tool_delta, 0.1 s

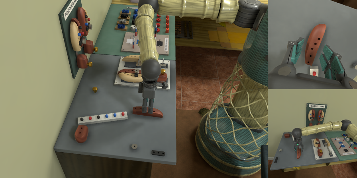R 83 892 769, 1 100 1, -14 1 -99, 59. Base. Camera 953, 1 71 70, 100 -2 0

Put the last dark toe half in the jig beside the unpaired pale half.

R500500514500500500500 B500500500
